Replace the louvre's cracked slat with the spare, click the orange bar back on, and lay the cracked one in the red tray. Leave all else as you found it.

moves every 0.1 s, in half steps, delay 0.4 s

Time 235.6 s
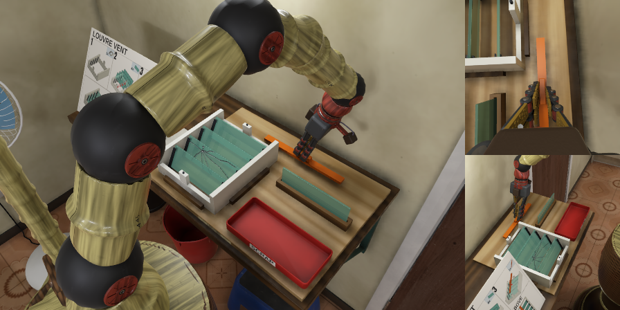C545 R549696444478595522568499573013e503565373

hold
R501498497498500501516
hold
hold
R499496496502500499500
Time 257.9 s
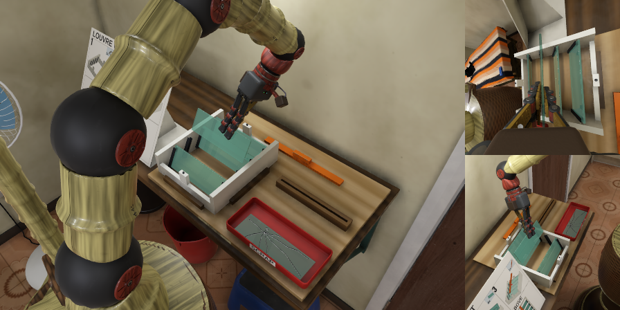C545 R494672443446583484559551563005e485555381

R496504493
R496504493
hold
hold
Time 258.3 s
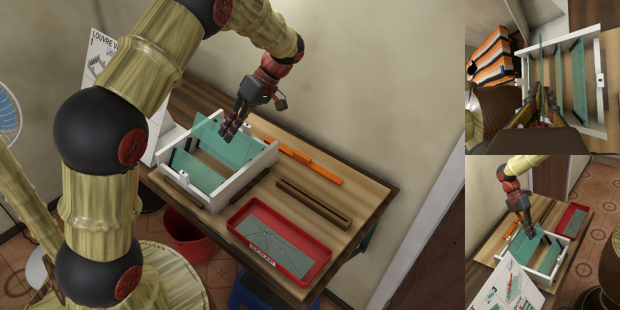C545 R494674442446582483558551563005e485556381

hold
hold
R497504492
R493512490502500499500
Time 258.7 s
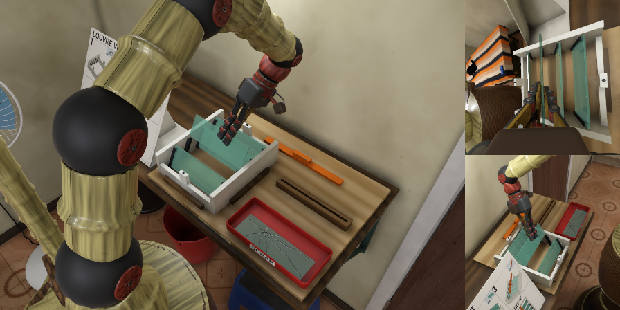C545 R493675441446582483558551563005e485556381

R491518487
R488518486
R487528484
R485534481
R484536479
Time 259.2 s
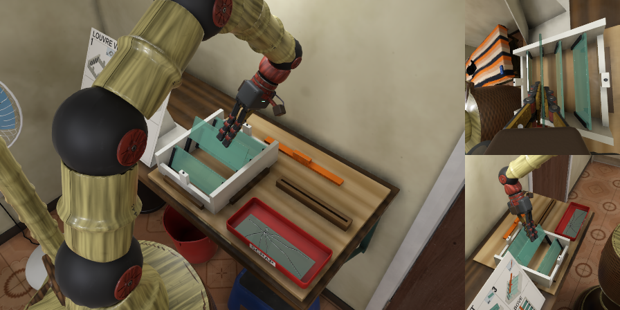C545 R492677440447583483558551564005e484556381

R485532481
R489526483
R491516487
R496506493
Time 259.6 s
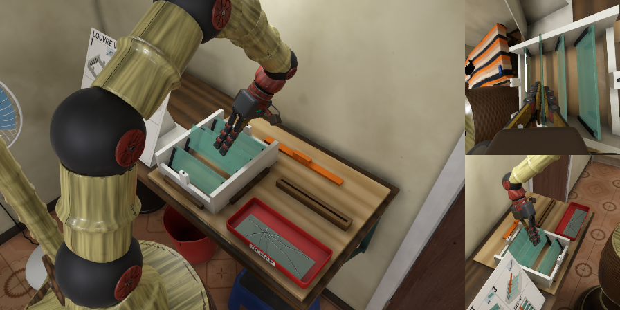C545 R490684437447583483558551564005e484558382

hold
hold
R499498496500500500523
hold
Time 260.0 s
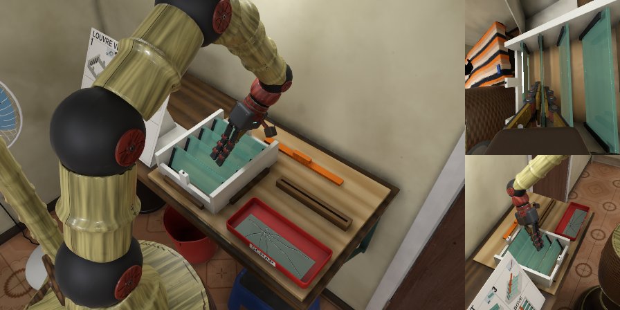C545 R487690435447583483558551564005e484559382

hold
hold
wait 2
R499496498
hold
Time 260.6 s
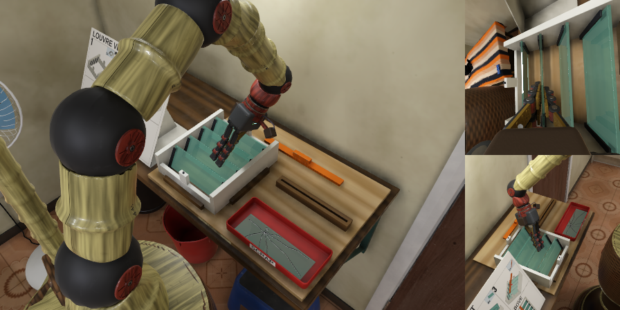C545 R487690435447583483558551564008e485559382

hold
hold
hold
hold
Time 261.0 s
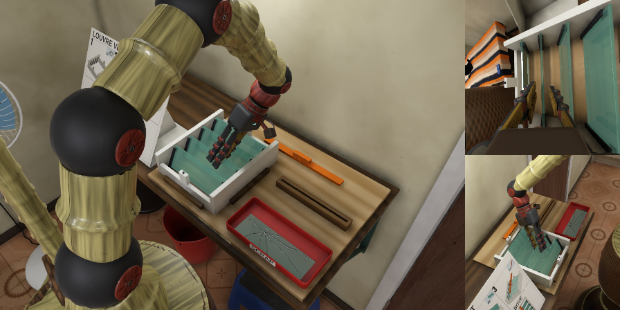C545 R487690435447583483558551564029e485559382

R512464511
R529430526502502499500
R554412534507502496500
R571422527510500493500
R591444519517500489500
R605468510521502484500
R613484504524502482500
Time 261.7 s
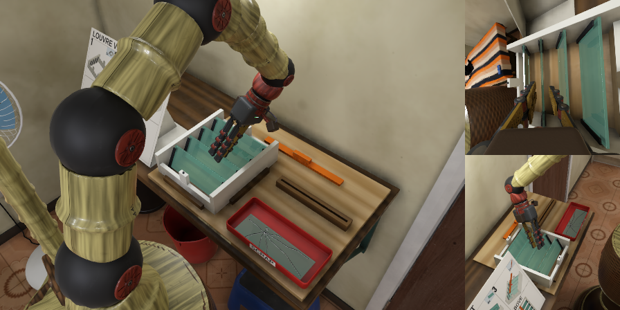C545 R491681439447583484559550563029e485556380

R615488503527502480500
R614492502527502480500
R611494501527502480500
R606504502524502479500
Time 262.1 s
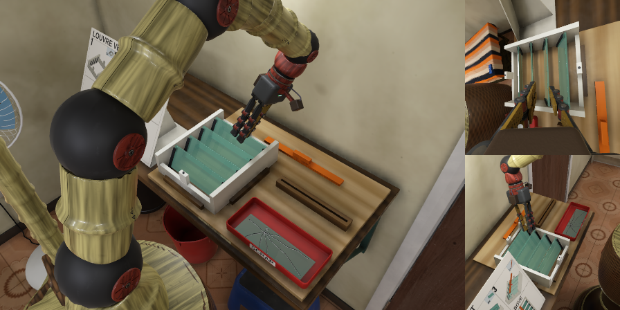C545 R511672443454589495563536568029e489553375

R597516501523502480500
R572536500517502486500
R548548500512500490500
R523550499
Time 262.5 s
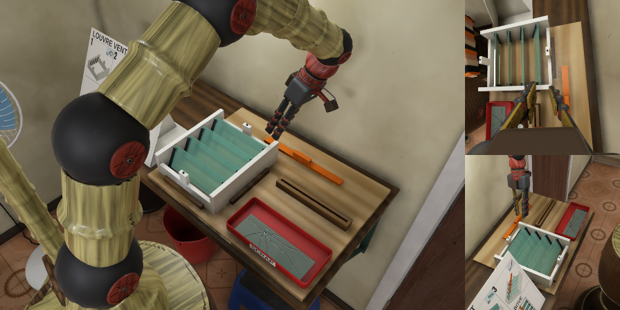C545 R534671444466593513568514572029e495553369

R506540498
R498522497
hold
R499496496
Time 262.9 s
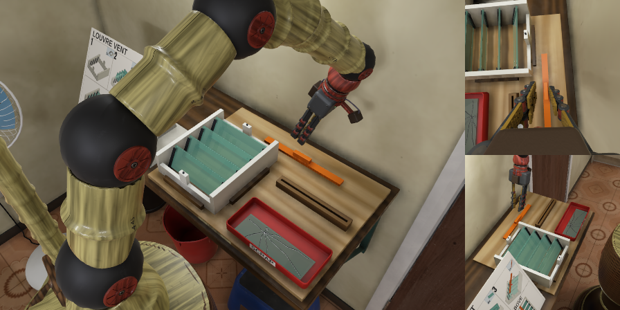C545 R548679444474594523568501573029e500557369

hold
hold
hold
hold
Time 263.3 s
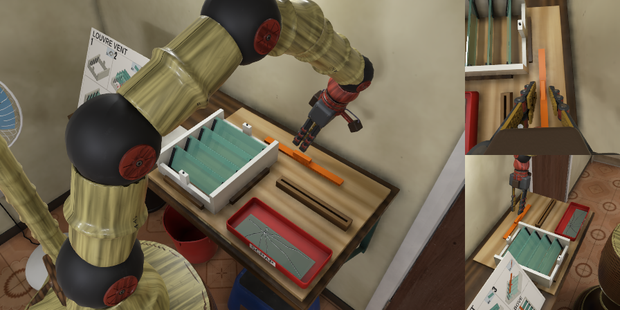C545 R548683444475594523569500573029e501558370

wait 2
R499522498
R499546498
R499562498
R500554500
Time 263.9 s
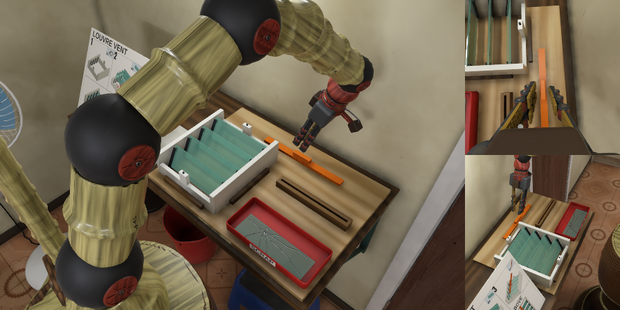C545 R549683444475594523569500573029e501559370

R499536498
R499518498
hold
R498500497
